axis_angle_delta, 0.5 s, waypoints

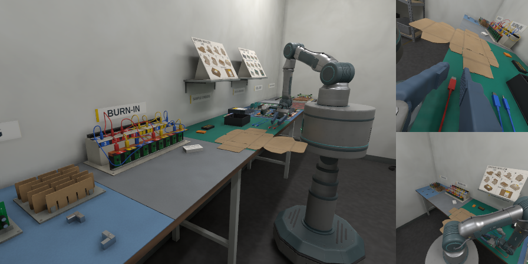R 359 -38 850, 8 92 -39, 99 -4 10, 28. Base. Camera -17 1451 1177, 54 -80 -27, -83 -56 0

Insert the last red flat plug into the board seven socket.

position: 0.0 0.2 -1.4; rotation: 0.17 0.88 0.44 0.5
base: 0.0 0.0 0.0
